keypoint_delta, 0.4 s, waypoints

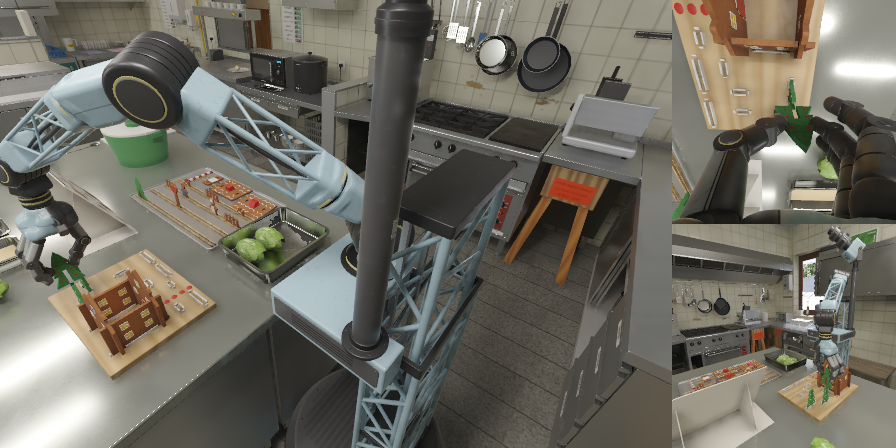R -689 610 685, -1 100 -1, -62 -1 -79, 30, tips 0 -8 175, 30 60 178, 0 45 178, -30 60 178. Base. Camera 794, 2 57 82, 100 -3 0

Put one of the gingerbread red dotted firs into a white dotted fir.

R505504505485502482503499504t500504498i500500500m500491499r500500500 B500500500
